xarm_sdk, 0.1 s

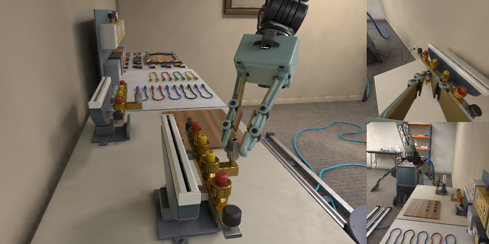R 940 226 146, 48 57 -67, 77 -64 0, 22. Base. Camera 1117 659 379, -15 -91 -39, -99 16 1
arm.set_servo_cartesian([939.6, 226.3, 146.4, 180.0, -47.9, 50.1])
arm.set_gripper_position(106)
base.move(0.0, 0.0, 0.0)

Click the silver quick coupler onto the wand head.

arm.set_servo_cartesian([939.4, 226.3, 146.3, 180.2, -47.9, 50.1])
arm.set_gripper_position(69)
base.move(0.0, -0.2, 0.0)
